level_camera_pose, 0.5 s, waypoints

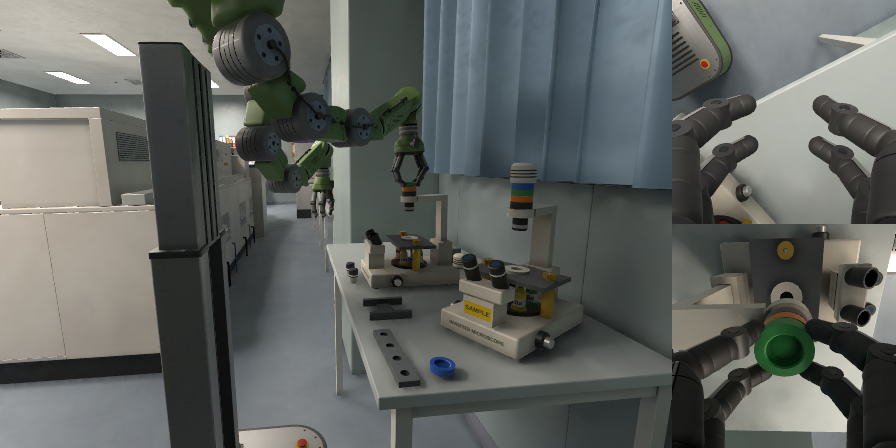R 241 68 1162, 4 100 -1, -99 3 -10, 28, tips 19 -21 146, 18 23 146, -18 19 146, -18 -17 145. L -57 204 1449, 0 100 0, 40 0 92, 42, tips 19 29 146, 18 -29 146, -18 -29 146, -18 29 147. Base. Camera 1195, 0 17 99, 100 2 0
R560517541504600499401503490028t500500500i500500500m500500500r500500500 L486551612500600500540500592042t500500500i500500500m500500500r500500500 B500500500

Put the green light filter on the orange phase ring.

R560517541504600499401503490032t500499500i500502500m500502500r500498500 Lr500500499
